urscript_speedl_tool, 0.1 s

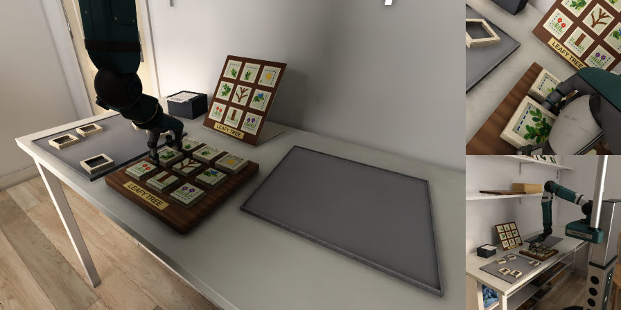R -162 313 545, -11 99 8, 60 0 80, 36, tips 16 11 124, 17 79 125, 7 45 63. Camera 351, 1 50 87, 100 -2 0

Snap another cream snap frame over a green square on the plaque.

speedl(in_tool([0.000, 0.000, 0.000, 0.00, 0.00, 0.00]), a=5)
rq_move(199)
set_thumb([0.000, 0.000, 0.000])
set_index([0.000, 0.000, 0.000])
set_middle([0.000, 0.000, 0.000])
